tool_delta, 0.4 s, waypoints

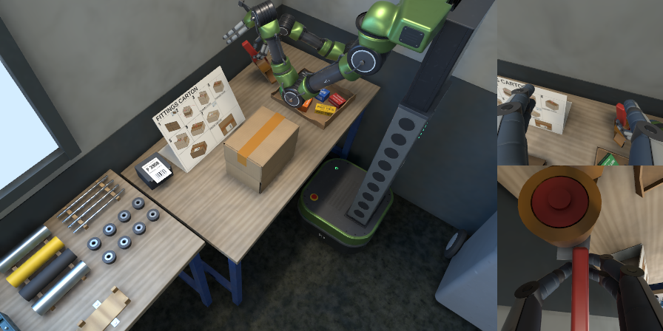R 43 1183 1531, -48 86 -15, 37 4 -93, 16, tips 0 -17 145, 12 18 146, -12 15 146. L -46 917 1350, -63 71 33, 46 0 89, 126, tips 0 75 145, 12 -74 147, -12 -74 147. Base. Camera 1368, 0 82 58, 100 -1 0

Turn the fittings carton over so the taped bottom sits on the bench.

R518529548478541453485t500528486i500476489m500480491 L500500500t500499501i500501500m500500500 B500500500
